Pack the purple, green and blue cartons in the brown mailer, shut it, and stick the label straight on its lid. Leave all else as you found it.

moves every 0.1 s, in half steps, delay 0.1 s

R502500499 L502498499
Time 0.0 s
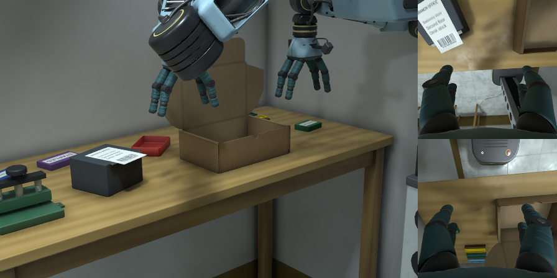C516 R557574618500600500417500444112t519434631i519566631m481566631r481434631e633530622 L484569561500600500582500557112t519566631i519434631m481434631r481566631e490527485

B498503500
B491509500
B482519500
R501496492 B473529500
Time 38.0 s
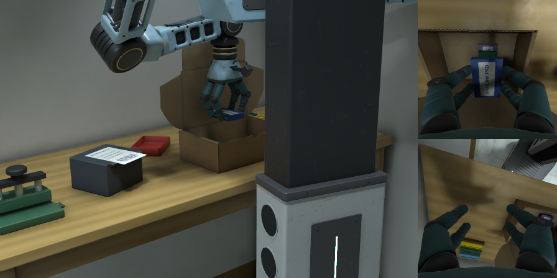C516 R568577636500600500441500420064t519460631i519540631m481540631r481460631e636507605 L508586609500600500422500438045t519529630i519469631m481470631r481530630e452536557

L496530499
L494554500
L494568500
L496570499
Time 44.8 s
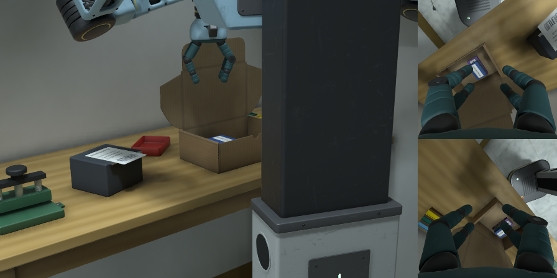C516 R552562627500600499496499400050t519467631i519533631m481532631r481467631e614516583 L496558591500600500400500490049t519533631i519468631m481468631r481532631e438516543

R409450586502430501500 L436424532500546500500e464428507
R414460582504430501500 L436426532500546500500e471434504
R422474573504434501500 L438430531500544500500e477444502
R447498551504444501500 L442442529500544500500
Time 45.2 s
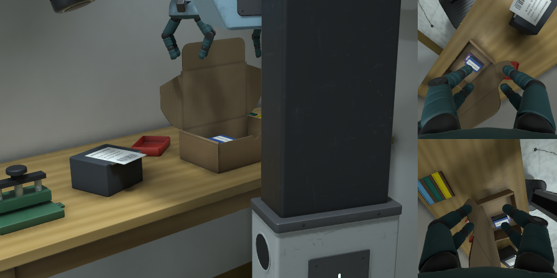C516 R536554643500600498537498407050t519467631i519533631m481533631r481467631e593509593 L485545597500600500402500518050t519533631i519467631m481467631r481533631e431504544

R472518527502458501500 L449458526500544500500
R492524509503476502500 L458482523501546503500
L471506519501546503500
L483534515502546501500
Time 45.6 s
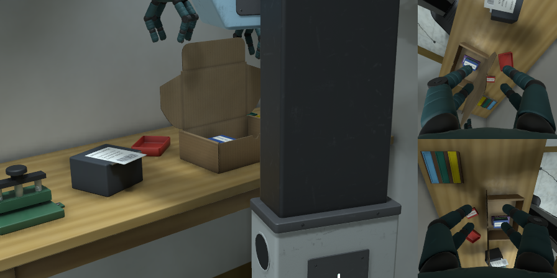C516 R529555650501600499561499421050t519467631i519533631m481533631r481467631e582504595 L475537602501600500410501544050t519533631i519467631m481467631r481533631e428498544

L491556511500544500500
R501500498500500500500 L497574505500542500500
L501580503502540501500
L504570501502532501500
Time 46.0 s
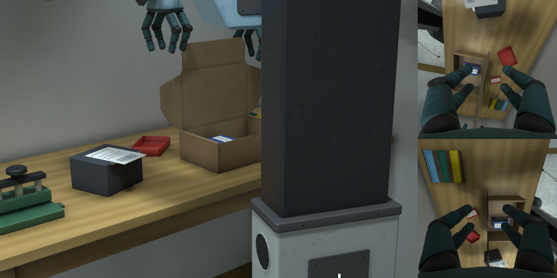C516 R529556650500600500562500422050t519467631i519533631m481533631r481467631e583505594 L473545605500600499425501566050t519533631i519467631m481467631r481533631e428500543

L504552501502524501500
L504530498
L503512499501506498500
L501502498
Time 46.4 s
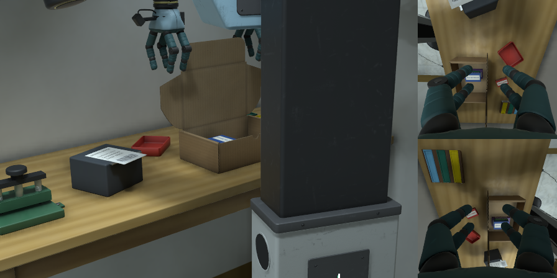C516 R529556650500600500562500422050t519467631i519533631m481533631r481467631e583505594 L473555606500600500437500578050t519533631i519467631m481467631r481533631e429504543

hold
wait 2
R502498497
L504498498
hold
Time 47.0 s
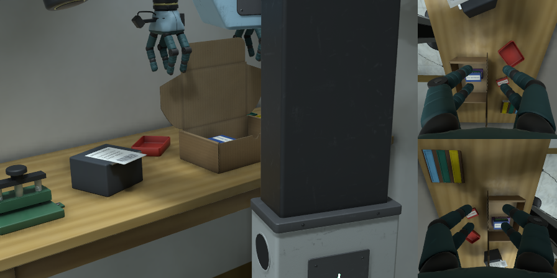C516 R529556650500600500562500422050t519467631i519533631m481533631r481467631e583505594 L473556606501600500437500578050t519533631i519467631m481467631r481533631e429504543

R502498497
hold
hold
R502514497t500505500i500495500m500495500r500505500 L502512497t500495500i500505500m500505501r500495500
R502530497 L502528497
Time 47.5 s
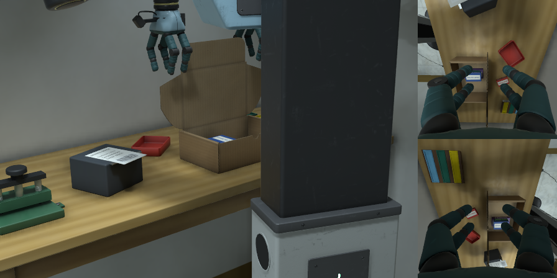C516 R529556650500600500562500422050t519467631i519533631m481533631r481467631e583505594 L474556606501600500437500578050t519533631i519467631m481467631r481532631e429504543

R502548497t500505500i500495500m500495500r500505500 L501548498t500494500i500505500m500505500r500495500
R501556498t500505500i500495500m500495500r500505500 L501558498t500494500i500506500m500506500r500495500
R501554498t500504500i500495500m500495500r500505500 L499556497t500494500i500506500m500506500r500494500
R502544497498500499500t500504500i500495500m500495500r500505500 L501546496500500500500t500494500i500506500m500506500r500494500
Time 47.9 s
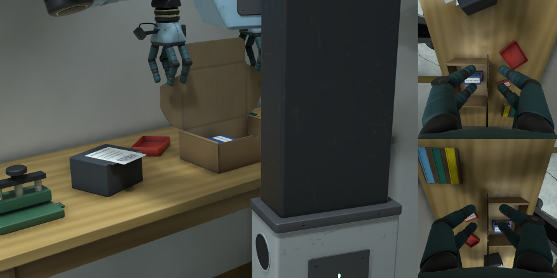C516 R529564650500600500562500422037t519474631i519527631m481527631r481473631e582507594 L474564606501600500438501578035t519525632i519474631m481473631r481526631e430507542

R502526497t500504500i500495500m500495500r500505500 L499526497t500494500i500506500m500506500r500494500
Rt500504500i500495500m500495500r500505500 Lt500494500i500506500m500506500r500494500
Rt500504500i500495500m500495500r500505500 Lt500494500i500506500m500506500r500494500
Rt500504500i500495500m500495500r500505500 L501498498t500494500i500506500m500506500r500494500
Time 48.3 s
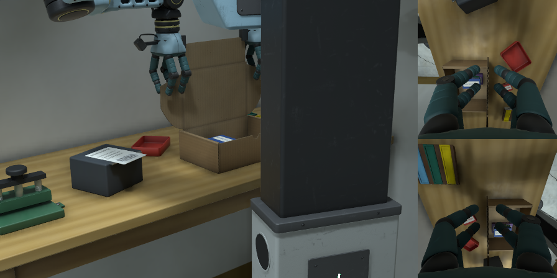C516 R529569650501600499562499422026t519479631i519521631m481521631r481479631e580509593 L474569606501600500438501578021t519518632i519481631m481480631r481519631e431509542

Rt500504500i500495500m500495500r500505500 Lt500494500i500506500m500506500r500494500
Rt500504500i500495500m500495500r500505500 Lt500494500i500506500m500506500r500494500
Rt500504500i500495500m500495500r500505500 Lt500494500i500506500m500506500r500494500
Rt500504500i500495500m500495500r500505500 Lt500494500i500506500m500506500r500494500
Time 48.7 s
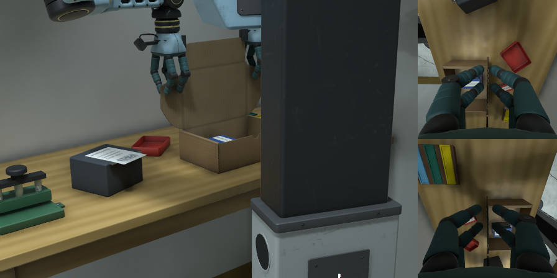C516 R529569650500600499562499422016t519484631i519516631m481516631r481485631e580509593 L474569606501600500438501578007t519510632i519488631m481487631r481512631e431509542

Rt500504500i500495500m500495500r500505500 Lt500494500i500506500m500506500r500494500
Rt500504500i500495500m500495500r500505500 Lt500498500i500506500m500506500r500494500
Rt500504500i500495500m500495500r500505500 Lt500495497i500507497m500506497r500495497
Rt500504500i500495500m500495500r500505500 Lt500489494i500516491m500514492r500486492
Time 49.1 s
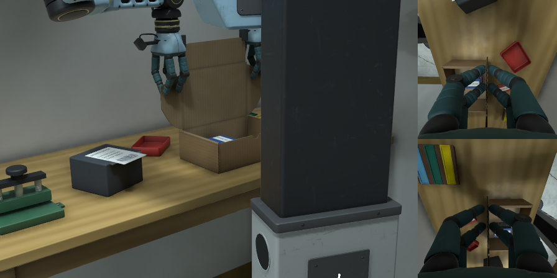C516 R530569650500600499562499422005t519489631i519510631m481510631r481490631e580509593 L474569606501600500438501578000t519507632i519491633m481492632r481508632e431509542

Rt500504500i500495500m500495500r500505500 Lt500483491i500523486m500522487r500478487
Rt500504501i500499500m500500499r500500499 Lt500483491i500524486m500522487r500478487
R502498494500506500500t500503499i500494497m500493497r500506497 L503498495498494499500t500484491i500523486
R504500491498516499500t500508495i500484492m500484492r500516492 L504498493498486499500
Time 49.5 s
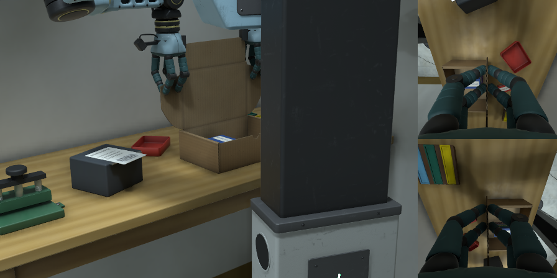C516 R529569650500600499562499422000t519492632i519508632m481509632r481492631e580509593 L474569606501600500437501578000t519506631i519493631m481493631r481506631e431509542

R508500488497528498500t500513492i500476486m500476486r500523487 L508498491498472496500
R510498485495536497500t500514492m500476486r500523487 L511498488496464495500
R509498482494542498500 L513498487496458492500
R511498481491544499500 L514498486496454492500
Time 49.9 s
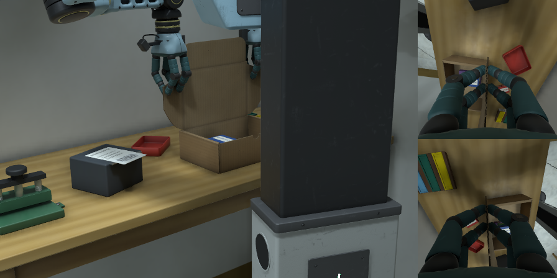C516 R531569648501600497549496413000t519492630i519506631m481507631r481494631e581510593 L475569604503600498426503567000t519506631i519493631m481493631r481506630e431510541

R509500479490546501500 L514500486498454492500
R509500479490546501500 L516500487501452491500e492506490
R507500478491548503500 L517500485502454489500
R508500477492548504500 L519500486502454489500
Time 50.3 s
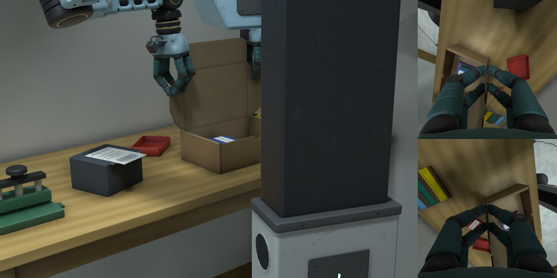C516 R532569646500600491523492403000t519492630i519505631m481507631r481494631e582511592 L478569602508600499410508544000t519506631i519493631m481493631r481506630e430512540

R508502477490546508500 L519502486505454489500
R508504474491546511500 L521502487508454488500
R508504474492546512500 L522504486509454489500
R508504474494546513500 L522504486511454491500
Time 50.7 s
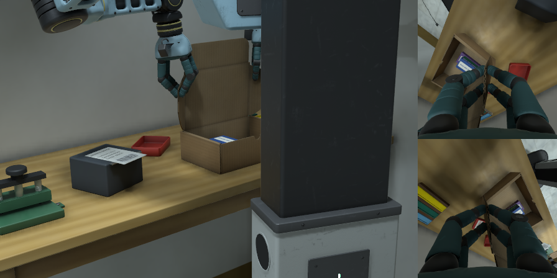C516 R533569642492599488496487401000t519493630i519506631m481507631r481494631e587514591 L481569600514599505403513518000t519505630i519492631m481493631r481506630e428514536

R507506476494544516500 L521504487514454490500
R505506474493544517500 L522506488517456489500
R505508474494544520500 L522506488518456488500
R505508474493542522500e548526475 L522508488519458489500t500486493i500524486m500523486r500480488
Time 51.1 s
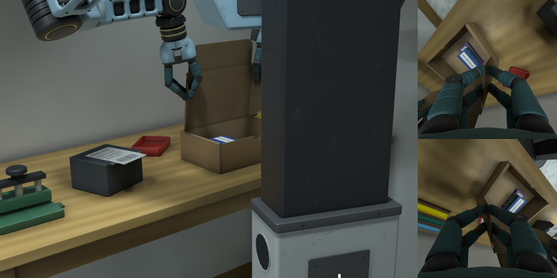C516 R534570638481597488471483406000t519493629i519506631m481507631r481494631e595519588 L484570598516597517402518492000t519505630i519492631m481493631r481506630e426517531

R505510474493542524500 L521508490519458489500
R505510474493540524500 L523508491521458490500
R502512475495540526500 L523510491524460489500
R502512475497538527500t500512494m500475485 L523510491526462491500
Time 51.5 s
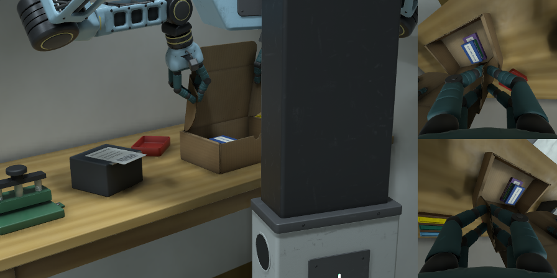C516 R535572634466594492451475417000t519493629i519506631m481508631r481494630e604524582 L488572597516594532408526470000t519505630i519492631m481493631r481506630e425520526

R502514475497538529500 L522512488528462490500
R503516473501536532500 L522514488529464493500
R506520473507534533500 L523520487533466498500
R508524469513528535500 L526524483535472504500
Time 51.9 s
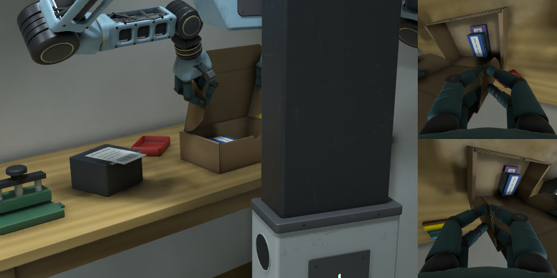C516 R535574630450586501438465430000t519493629i519507631m481508631r481494630e613529574 L492574596511586549418536455000t519505630i519491631m481492631r481506630e426526521

R513530470518520534500 L525528481537480513500
R514532471525512531500t500511495i500476485r500521488 L524530478537488517500t500487494i500526485r500481490
R513528477524506526500 L518528481529494517500
R509522482519502518500 L514522486522498514500
